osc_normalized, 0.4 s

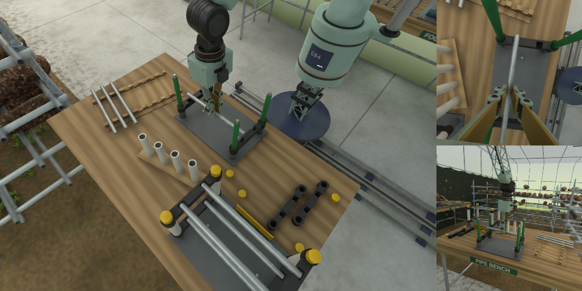R 848 -84 134, 0 5 -100, -100 0 0, 14. Camera 1248 312 777, -39 -36 -85, -69 72 1

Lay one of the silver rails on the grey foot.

[-0.003, 0.004, -0.050, 0.000, 0.000, 0.000, 1.00]
